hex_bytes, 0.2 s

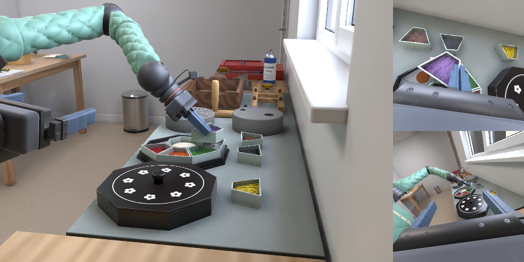R -207 144 561, 31 7 95, 94 12 -31, 110. L 25 342 1086, 70 69 -17, -24 0 -97, 2. Camera 437, 0 30 95, 100 0 0

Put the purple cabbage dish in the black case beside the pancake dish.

8008007FC7FE80080000067D7136677127E78DDFF1
